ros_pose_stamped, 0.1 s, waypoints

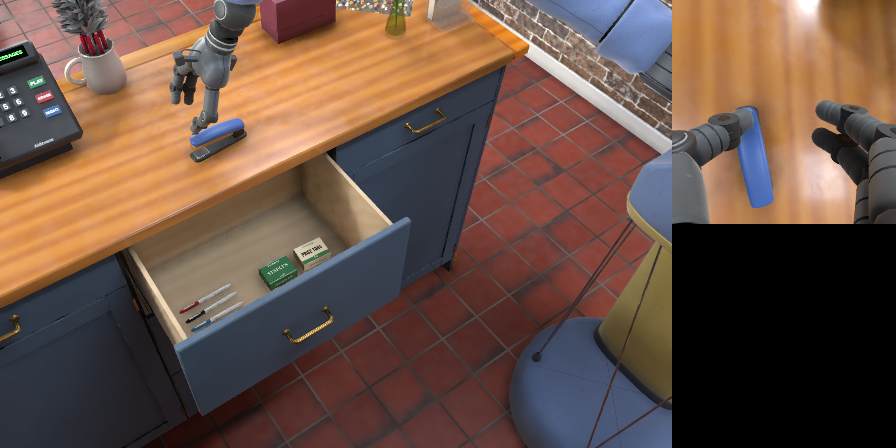R 881 -804 416, 41 -20 -89, -13 -98 16, 61, tips 0 -42 177, 15 41 178, -15 41 178. Camera 1201 219 1339, -35 -51 -78, -83 55 1
pose: {position: {x: 0.8805, y: -0.8041, z: 0.4161}, orientation: {x: 0.971, y: -0.048, z: 0.217, w: 0.091}}
gripper: {position: 0.0606}
thumb: {thumb_x: 0.0000, thumb_y: -0.0425, thumb_z: 0.1766}
index: {index_x: 0.0152, index_y: 0.0406, index_z: 0.1780}
middle: {middle_x: -0.0152, middle_y: 0.0406, middle_z: 0.1779}

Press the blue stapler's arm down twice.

pose: {position: {x: 0.8800, y: -0.8044, z: 0.4073}, orientation: {x: 0.971, y: -0.047, z: 0.215, w: 0.095}}
gripper: {position: 0.0600}
thumb: {thumb_x: 0.0000, thumb_y: -0.0419, thumb_z: 0.1768}
index: {index_x: 0.0152, index_y: 0.0410, index_z: 0.1779}
middle: {middle_x: -0.0152, middle_y: 0.0410, middle_z: 0.1779}
